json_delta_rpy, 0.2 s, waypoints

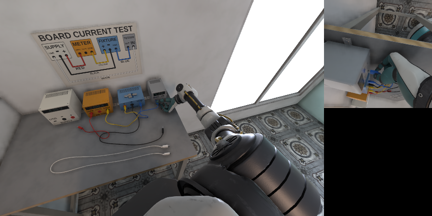R 535 -428 37, 79 60 -9, -13 2 -99, 0, tips 14 38 125, 16 57 126, 7 45 63, -10 43 55, -22 42 51. Base. Head -40 49. Camera 51 -56 685, 50 -42 -75, -64 -77 0

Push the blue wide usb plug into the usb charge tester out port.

{"arm": {"position": {"x": 2.6, "y": -1.5, "z": 0.1}, "rotation": {"roll": 0.0, "pitch": 0.1, "yaw": -0.1}, "thumb": {"thumb_x": 3.7, "thumb_y": 17.1, "thumb_z": -6.0}, "index": {"index_x": 2.6, "index_y": -16.7, "index_z": -6.6}, "middle": {"middle_x": 0.0, "middle_y": -0.6, "middle_z": 0.1}, "ring": {"ring_x": -0.3, "ring_y": -0.5, "ring_z": 0.1}, "little": {"little_x": 0.6, "little_y": -0.7, "little_z": 0.1}}, "base": {"forward": 0.0, "left": 0.1, "turn_left": 0.0}}
